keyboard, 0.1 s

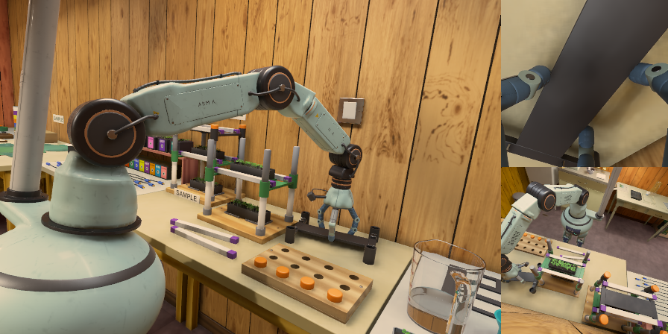R 297 372 931, 0 100 1, 44 0 90, 83, tips 0 -44 146, 44 28 147, -45 28 146. Base. Camera 401, 1 19 98, 100 -8 0

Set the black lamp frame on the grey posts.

> r7 x15
